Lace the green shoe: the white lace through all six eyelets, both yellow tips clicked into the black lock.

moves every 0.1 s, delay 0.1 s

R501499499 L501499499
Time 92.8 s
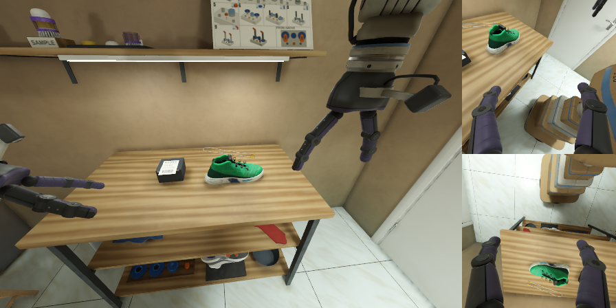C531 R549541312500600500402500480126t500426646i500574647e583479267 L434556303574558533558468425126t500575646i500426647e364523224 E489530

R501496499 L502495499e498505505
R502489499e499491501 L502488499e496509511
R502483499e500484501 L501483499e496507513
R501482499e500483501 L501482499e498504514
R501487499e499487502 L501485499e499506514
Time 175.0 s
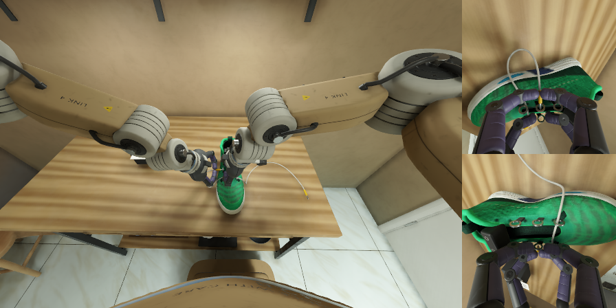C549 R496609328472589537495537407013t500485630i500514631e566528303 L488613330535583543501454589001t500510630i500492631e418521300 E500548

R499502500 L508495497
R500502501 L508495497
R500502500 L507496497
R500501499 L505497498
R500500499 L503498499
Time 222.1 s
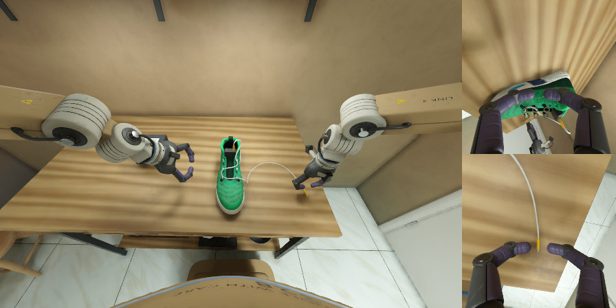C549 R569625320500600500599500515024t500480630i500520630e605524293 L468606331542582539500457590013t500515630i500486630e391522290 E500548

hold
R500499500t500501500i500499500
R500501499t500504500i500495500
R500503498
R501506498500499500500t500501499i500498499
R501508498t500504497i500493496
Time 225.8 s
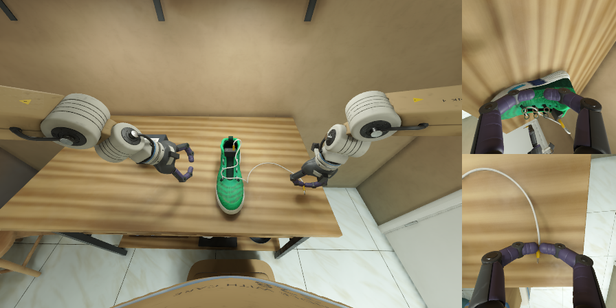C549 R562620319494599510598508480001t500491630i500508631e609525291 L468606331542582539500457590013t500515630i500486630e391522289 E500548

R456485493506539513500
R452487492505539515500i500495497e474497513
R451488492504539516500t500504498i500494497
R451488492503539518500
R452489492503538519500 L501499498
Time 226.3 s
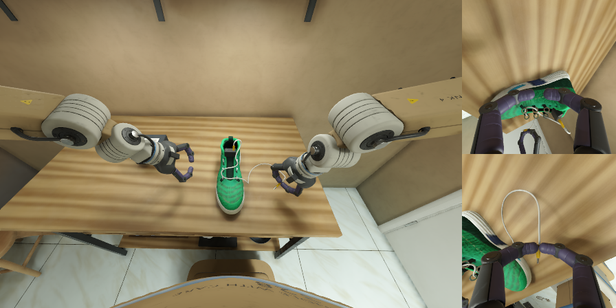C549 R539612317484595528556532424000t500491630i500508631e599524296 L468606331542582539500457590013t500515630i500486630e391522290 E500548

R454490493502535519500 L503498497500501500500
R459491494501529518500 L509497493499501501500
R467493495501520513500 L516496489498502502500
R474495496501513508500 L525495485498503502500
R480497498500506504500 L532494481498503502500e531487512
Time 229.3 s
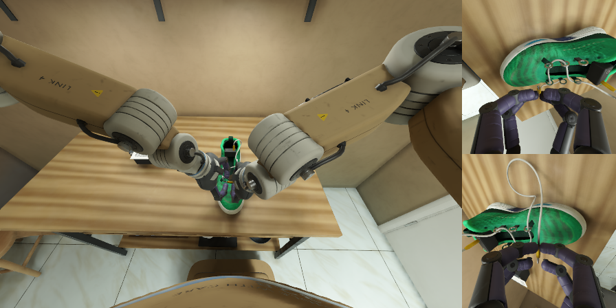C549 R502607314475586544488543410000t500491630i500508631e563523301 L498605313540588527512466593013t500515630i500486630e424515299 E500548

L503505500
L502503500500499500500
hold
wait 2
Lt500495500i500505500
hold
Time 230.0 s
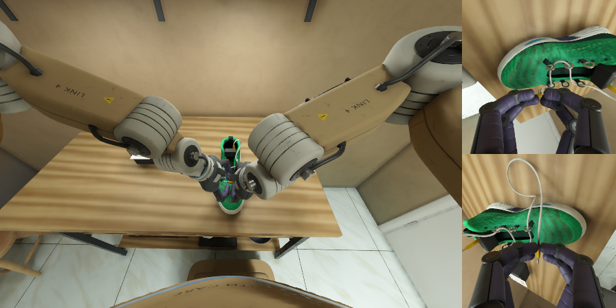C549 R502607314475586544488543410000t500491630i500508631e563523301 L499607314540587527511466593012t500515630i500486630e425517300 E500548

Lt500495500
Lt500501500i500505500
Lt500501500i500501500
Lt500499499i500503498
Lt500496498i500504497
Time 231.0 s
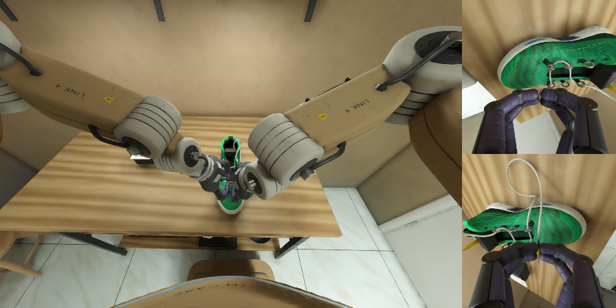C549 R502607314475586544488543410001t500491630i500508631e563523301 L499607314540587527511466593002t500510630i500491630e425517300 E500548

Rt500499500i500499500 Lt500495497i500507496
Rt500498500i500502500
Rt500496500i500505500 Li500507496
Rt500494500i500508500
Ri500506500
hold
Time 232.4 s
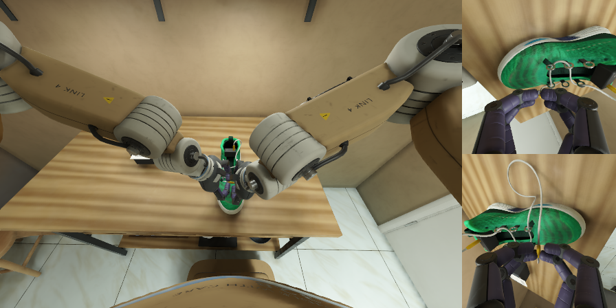C549 R503607313475586544488543410015t500484630i500515631e563522301 L499607314540587527511466593002t500510629i500492630e425517300 E500548

R510494498500499501500 L492499501
R514495502500498501500 L484499503499501499500
R518497507500497501500 L476499506497502498500e466504495
R519499509500497502500 L469500507497503497500e460506492
R519499511500497502500 L466500508497503497500e457508489
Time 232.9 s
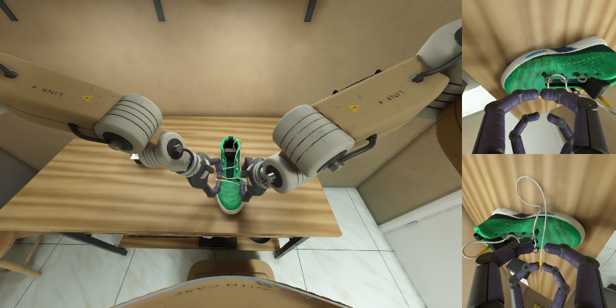C549 R510605315472585544490542410015t500484630i500515631e572520301 L491607316543587524512468594002t500510629i500492630e415518299 E500548

R520499512500496502500 L464500508497503497500e457509486
R520500512500496503500 L464500509497503497500e460509484
R520500512501496503500 L464500509497503497500e464508483
R520500512501496502500 L465500508497502497500e470507483
R520500512500496502500 L465500508497502497500e474507483
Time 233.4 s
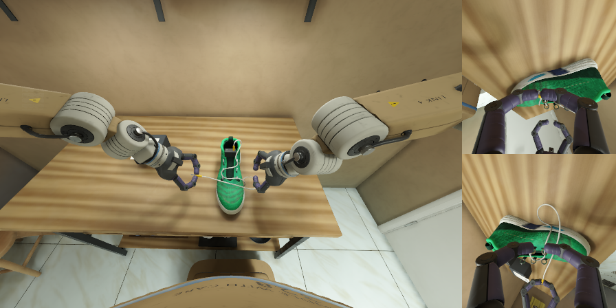C549 R520606322465584542494543410015t500484630i500515631e593526299 L471608321549585517515473595002t500510629i500492630e393523291 E500548

R520500512500496503500 L464500509497503497500e478506484
R519500512500497503500 L465500509496503497500
R517500510500497502500 L467500508497502497500e485509488
R513500507 L468500508497502497500e487511490
R507499504500499501500 L471500507498502497500e492509493
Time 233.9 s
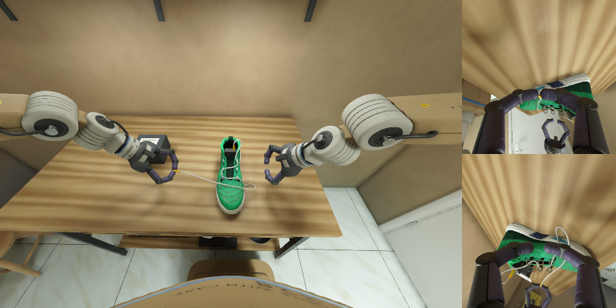C549 R530606329459582539499542409015t500484630i500515631e609530292 L452609326555583509518477596002t500510629i500492630e380526281 E500548

L473500506498502498500e496505496
R501498499 L475500505498502498500
L475500505498502498500
L476500506498502498500e499506501
L476500506498502498500e502507503
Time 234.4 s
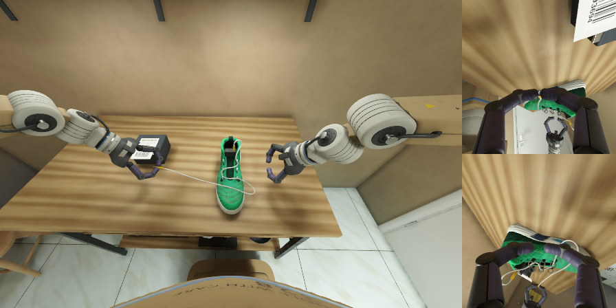C549 R531606330458582539499542409015t500484630i500515631e612531291 L438609330560580504521480596002t500510629i500492630e376529278 E500548

L476500506498502498500
L481501504498502499500
L488505500498502502500
R501499499 L498511495499502505500
L509516491500503507500
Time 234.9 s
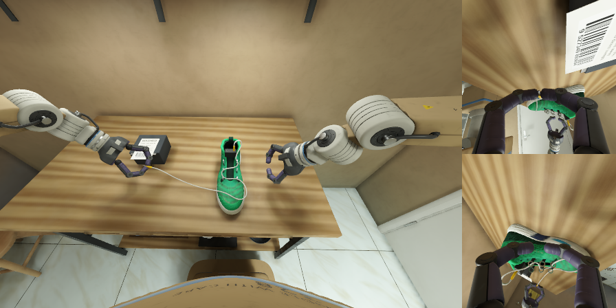C549 R531607330458582539499542409015t500484630i500515631e612532291 L428612332560580498524484596002t500510629i500492630e377531279 E500548

L515518488500503508500e507508508
L517519487500503509500
L518520486500503509500
L518519487501503509500
L514518489501502508500
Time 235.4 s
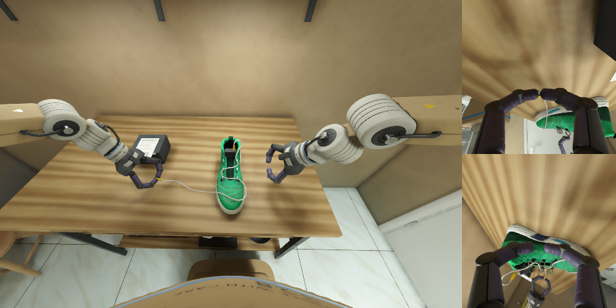C549 R531606330458582539499542409015t500484630i500515631e612531291 L436623325547588495532488594002t500510629i500492630e380533283 E500548

L509515493500502505500
L506512495500501503500
L502508498
L501503499
L500500499
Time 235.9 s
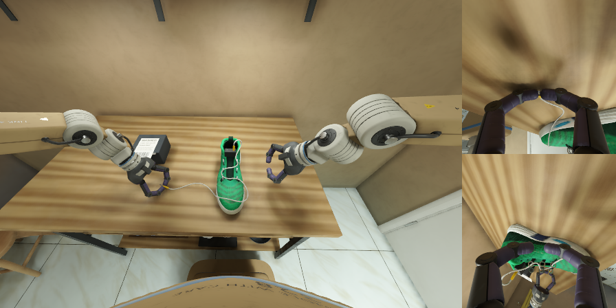C549 R531606330458582539499542409015t500484630i500515631e611531291 L439631323541591494535490593002t500510629i500492630e384536287 E500548

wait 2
Lt500498499i500504498
Lt500499500i500501500
Lt500502500i500498500
Lt500504500i500496500
Lt500506500i500494499
Lt500505500i500494500
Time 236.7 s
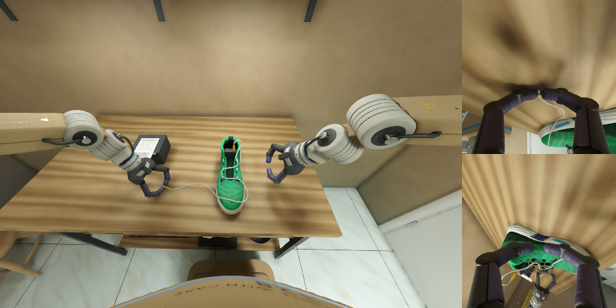C549 R531606330458582539499542409015t500484630i500515631e612531291 L439631323541591494535490593006t500512630i500490630e384537287 E500548

Lt500502500i500496500
hold
hold
L501497499
L501494499
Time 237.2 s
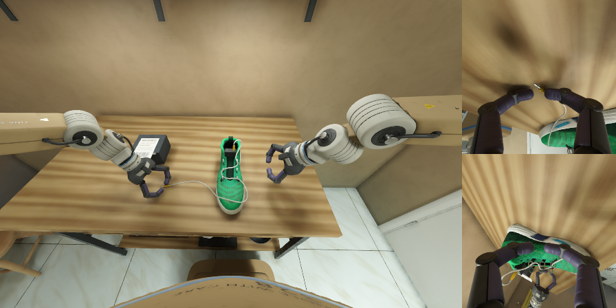C549 R531606330458582539499542409015t500484630i500515631e612531291 L439631323541591494535490593015t500516630i500484630e384537287 E500548

L500490498500499500500
L500487498498494501500
L501486499495488502500
L503487499491479504500
L504489498488470506500
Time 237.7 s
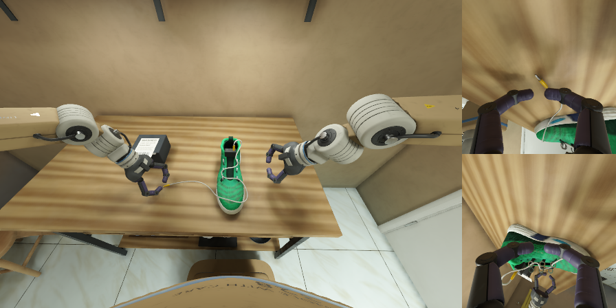C549 R531606330458582539499542409015t500484630i500515631e612531291 L439626323540592495526494596015t500516630i500484630e383534286 E500548

L504492498486464507500
L503493498486460508500
L503494497486458508500e507496507
L504494498487458507500
L504494499488457507500
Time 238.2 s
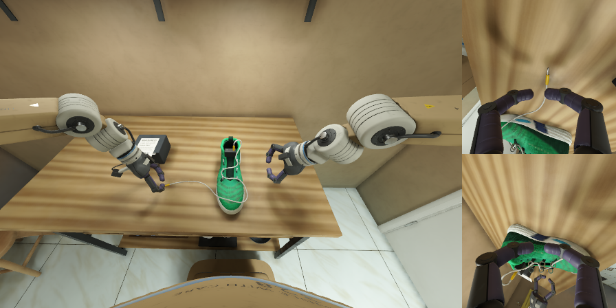C549 R531606330458582539499542409015t500484630i500515631e612531291 L440622322531595496459517589015t500516630i500484630e385533287 E500548

L504495498489457507500
L503496498490456508500
L503498498491457507500
L503500498492457506500e510502507
L503503498493456507500
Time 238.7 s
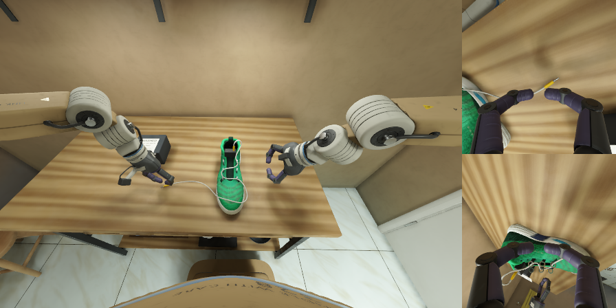C549 R531606330458582539499542409015t500484630i500515631e611532291 L442621322520598498405520526015t500516630i500484630e389534290 E500548

L502503498494455507500
L503503499495456506500e513501508
L502504498496456506500e514497508
L502504498497456506500e515494508
L502503498498465505500e514494507
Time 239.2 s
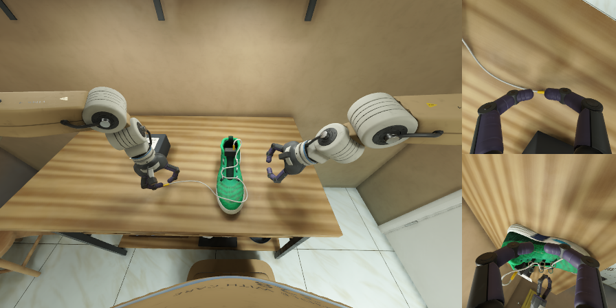C549 R531606330458582539499542409015t500484630i500515631e611531291 L443623322509600499417507445015t500516630i500484630e395534294 E500548

L501501499499483502500
hold
hold
L500498499
L500499499500493501500
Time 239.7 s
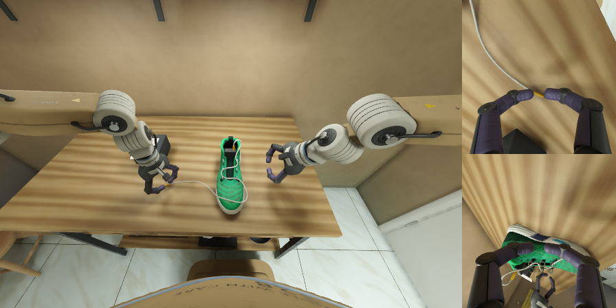C549 R531606330458582539499542409015t500484630i500515631e611531291 L443624322505600499438503421015t500516630i500484630e398533296 E500548

L501501499500479503500
L502502499500475504500e511497506
L501501498500481503500
L500499498500489502500
hold
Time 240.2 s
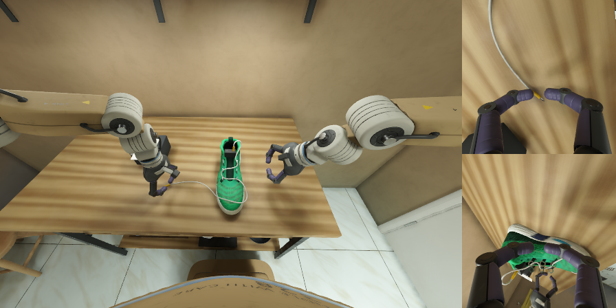C549 R531607330458582539499542409015t500484630i500515631e611532291 L443626322501600500464500407015t500516630i500484630e401533297 E500548

L500499499
hold
hold
L499499500501496500500
L498501502501490500500
L496502505500482500500e502501501
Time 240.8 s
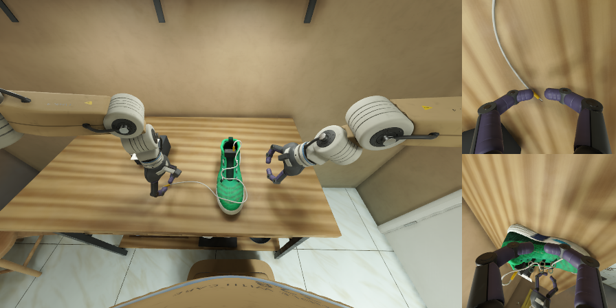C549 R531607330458582539499542409015t500484630i500515631e611532291 L443626322500600500470500405015t500516630i500484630e402533297 E500548

L495503507500477499500
L496504507500478499500
L497506506500483500500
L499508502500490500500
L500507500501496500500
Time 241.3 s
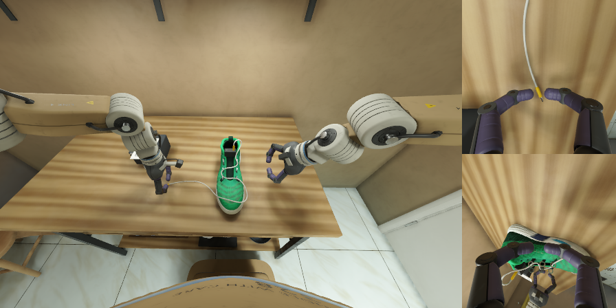C549 R531606330458582539499542409015t500484630i500515631e611531291 L441628325500600500506500400015t500516630i500484630e402535298 E500548

L500506499
L499503499
L499501499
hold
hold
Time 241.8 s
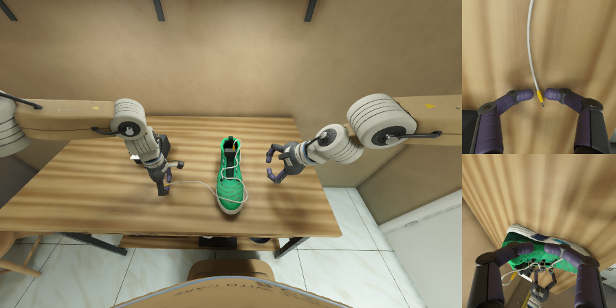C549 R531606330458582539499542409015t500484630i500515631e611531291 L441631326500600500509500400015t500516630i500484630e402537298 E500548

hold
Lt500494500i500505500
hold
hold
Lt500497500i500505500
Lt500497500i500505500
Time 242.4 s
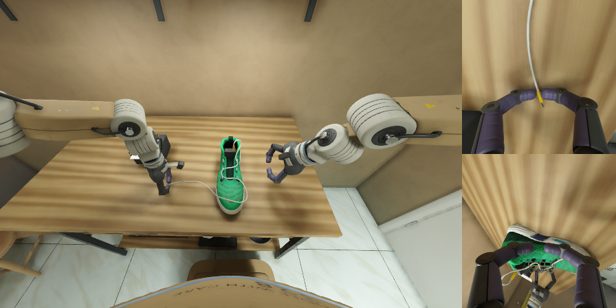C549 R531606330458582539499542409015t500484630i500515631e611531291 L441631326500600500509500400005t500510630i500489630e402537298 E500548

Lt500497500i500505500
Lt500501500i500501500
Lt500499498i500503498
Lt500497497i500506496
Lt500497498i500504497
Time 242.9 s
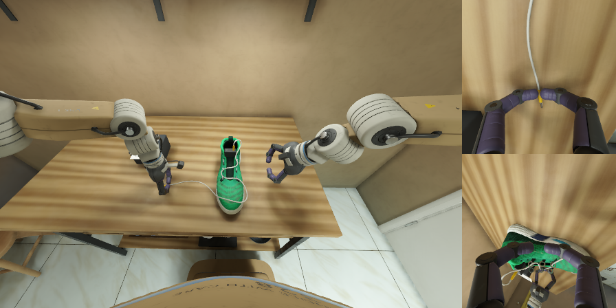C549 R531606330458582539499542409015t500484630i500515631e611531291 L441631326500600500509500400001t500510630i500492630e402537298 E500548

Lt500496498i500505497
hold
hold
Rt500501500i500499500 L500497499
L500494499500501500500
L501490499501505500500
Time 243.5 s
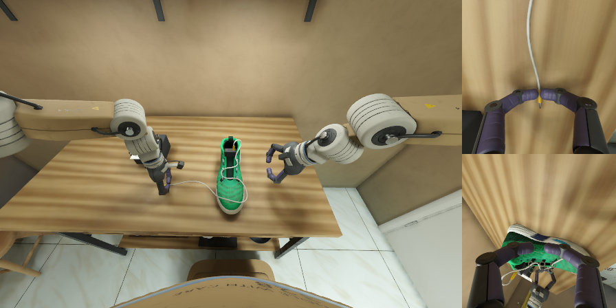C549 R531606330458582539499542409014t500484630i500515631e611531291 L441631326500600500509500400001t500509630i500492630e402537298 E500548

L502486499502511499500
L503483498503521498500
L504480498504531498500
R497499498 L506480498506539498500e494483495
R495499497 L509482498508544498500
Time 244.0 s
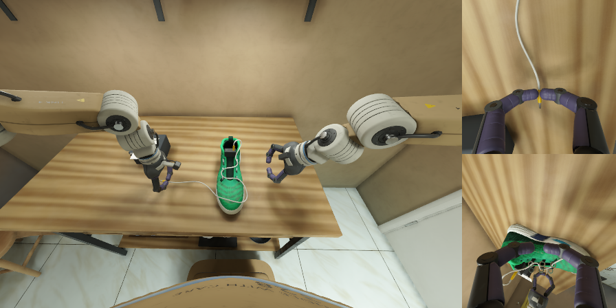C549 R531606330458582539499542409013t500485630i500514631e611531291 L443624326503600505478505403001t500509630i500492630e399532296 E500548

R490498497499500499500 L513486498509546499500
R485498496498500499500 L516490498509545500500
R481497495497501499500 L519494498510545501500
R479497494497501499500 L520496497512545502500e505494501
R478498493497501498500 L521496497513545503500
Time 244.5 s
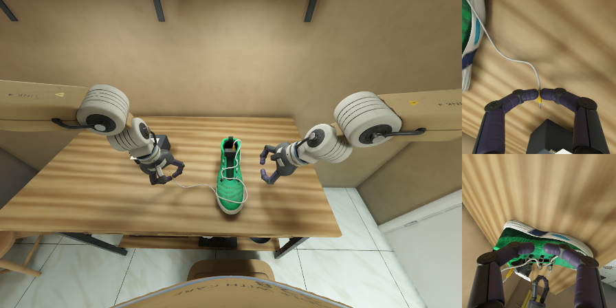C549 R525606328459584537499539408013t500485630i500514631e605530295 L450618325512598515413518454001t500509630i500492630e397527294 E500548

R478498493497501498500 L521497497513544504500
R478497494497501499500 L521497497514545505500
R478497494497501499500e474493507 L521497497515544506500
R478498494497501499500 L521497498516543506500
R478497494497501499500 L521497498517542507500e508497503
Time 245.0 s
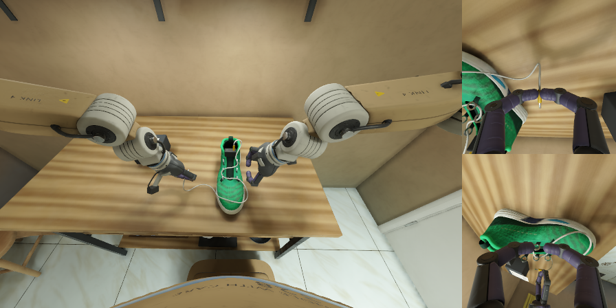C549 R513605325462587532498534406013t500485630i500514631e590526300 L462617325521594525409510540001t500509630i500492630e401525295 E500548

R478497493497501498500 L521497497518542509500
R480498493497501498500 L521497497517539509500
R488498495 L512498498510523505500
L504498498504508502500
hold
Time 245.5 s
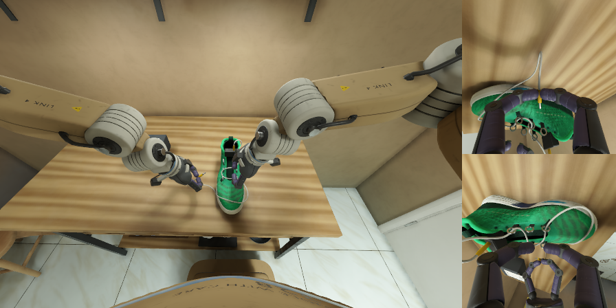C549 R502605322465590528497529404013t500485630i500514631e578525302 L473616324529589534456481588001t500509630i500492630e406524297 E500548

R501499499
R500499499 L502499499501503500500
R493500497499500500500 L509499498507515504500
R485500496498501500500 L516498498513527508500
R486503496498501499500 L519498498513526507500e513499504
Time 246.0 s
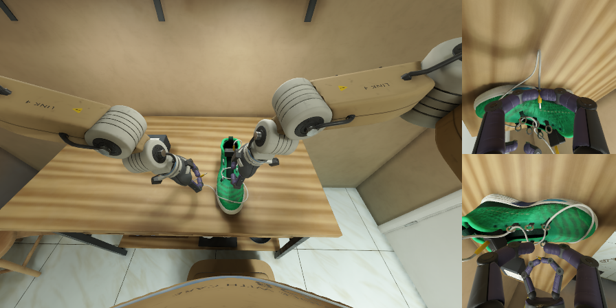C549 R501605322465590527497528404013t500485630i500514631e576525302 L474616324531588535467475591001t500509630i500492630e407524298 E500548

R490507496 L518499497510518505500
R495509497 L516500497506510503500
R499509499 L513500497502504501500
R501507499 L509500498
R501504499 L505499498
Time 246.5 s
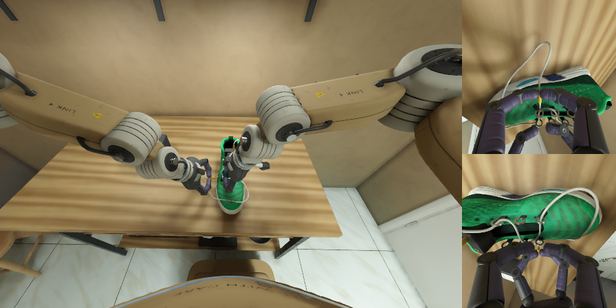C549 R496609321466591526497526404013t500485630i500514631e570528303 L483616323534586539497460591001t500509630i500492630e414524300 E500548

hold
R500500499500500500500 L501498499
L501499499
hold
hold
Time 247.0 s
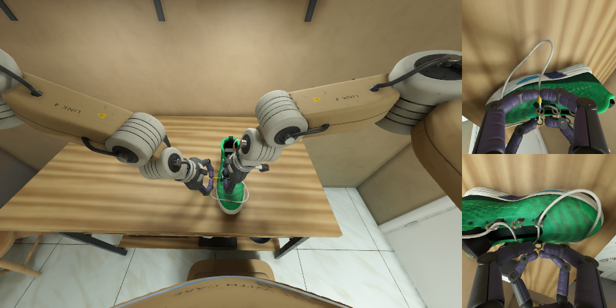C549 R496611321466591526497526404013t500485630i500514631e570529303 L485616323535586539497460591001t500509630i500492630e415524300 E500548

hold
L502498499501500501500
L503498499
R500499499500501500500 L505497499500500501500
L506496498500500501500
R500501500 L508496498
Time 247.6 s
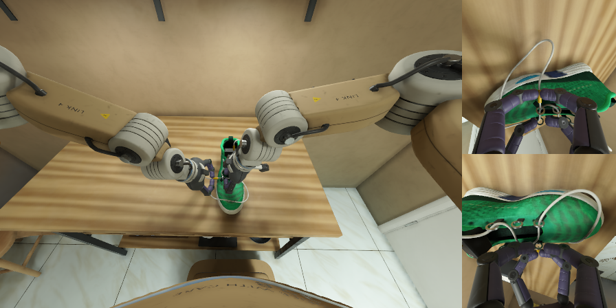C549 R496611321466591526496526404013t500485630i500514631e570529303 L486616323534586539498459591001t500509630i500492630e417524300 E500548

R500502500 L509496498500500501500
R499502500 L508496498
R499502500 L507496497
R499502499 L507496498
R499501499 L507496498
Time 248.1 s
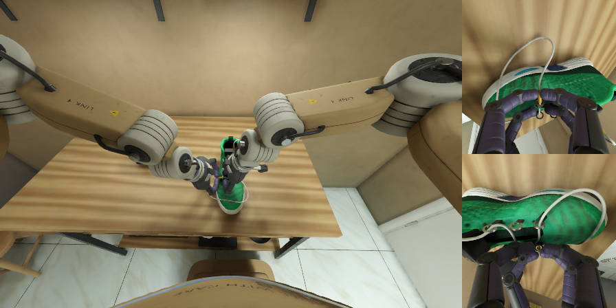C549 R495612322467591526496526404013t500485630i500514631e569530303 L490614323532586539498459591001t500509630i500492630e422522301 E500548

R499501499 L505497498
L503498499
R500499499 L502498499
hold
hold
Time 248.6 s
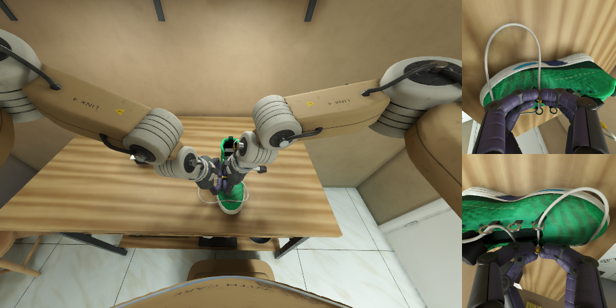C549 R495613322467591526496526404013t500485630i500514631e569531303 L492613322533586539498459591001t500509630i500492630e425522301 E500548

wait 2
Rt500505500i500495500
hold
Ri500495500
R500499499t500499500i500495500
Rt500499499i500499499
Rt500502498i500496497
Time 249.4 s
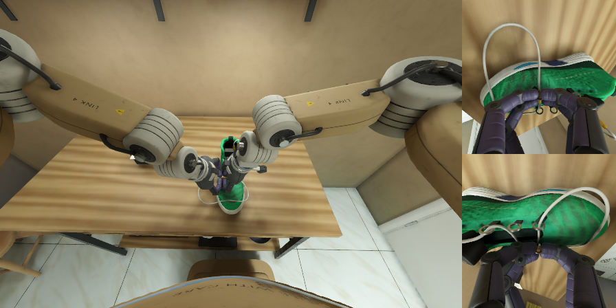C549 R495613322467591526496526404004t500489630i500510631e569531303 L492613322533586539498459591001t500509630i500492630e425522301 E500548

Rt500504498i500494496
Rt500503499i500496498
hold
hold
Rt500503499i500495498 Lt500499499i500503498
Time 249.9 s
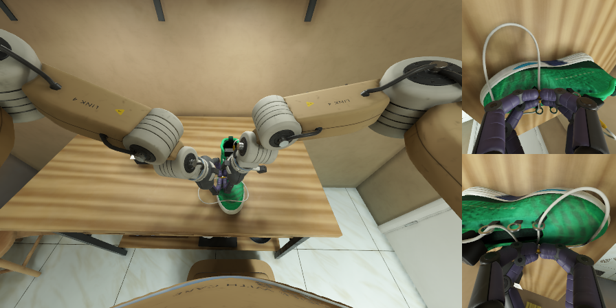C549 R495613322467591526496526404003t500489630i500509630e569531303 L492613322533586539498459591001t500509630i500492630e425522301 E500548

Ri500495497 Lt500501500i500501500
Ri500494497 Lt500502500i500498500
Rt500504498 Lt500504500i500495500
Lt500506500i500493500
Ri500494497
hold
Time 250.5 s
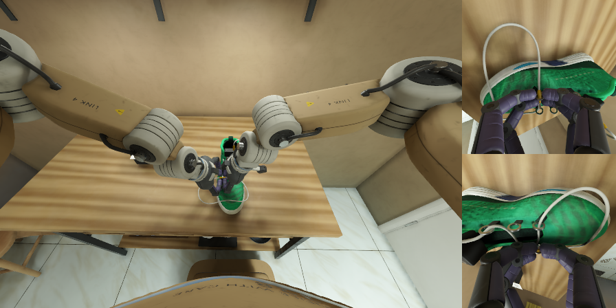C549 R495613322467591526496526404002t500490630i500508630e569531303 L492613322533586539498459591011t500514630i500487630e425522301 E500548

hold
Rt500504498i500493497
L500498498
R501498499i500493496 L499497498
R503498499t500505498 L497496498
R505497498500500501500i500492496 L495495497
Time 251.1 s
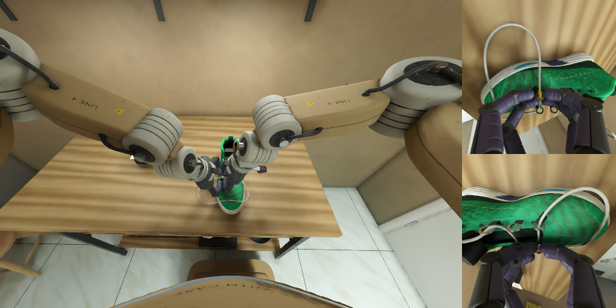C549 R495613322467591526496526404002t500490630i500508630e569531303 L492613322533586539498459591015t500516630i500485630e424521301 E500548

R507496497t500505497 L493494497
R508496497 L491495497
R509496498500499500500 L489497497
R509495498t500505497i500491495 L489498498
R509495497 L491499499
